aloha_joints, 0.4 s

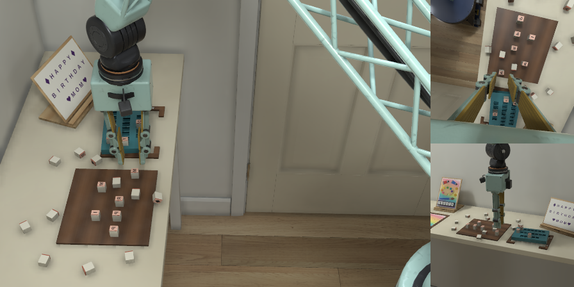R joints 42 53 104 -1 23 46, 608 -517 79, 1 -1 -100, 100 5 1, 37. Torso joints 244. Base. Camera 406 424 1035, 1 -71 -70, -100 -2 1
[0.728, 0.920, 1.813, -0.012, 0.396, 0.802, 0.21, 0.244, 0.000, 0.000, 0.000]

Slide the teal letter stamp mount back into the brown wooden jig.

[0.791, 0.997, 1.586, -0.005, 0.555, 0.706, 0.59, 0.244, 0.000, 0.000, 0.000]
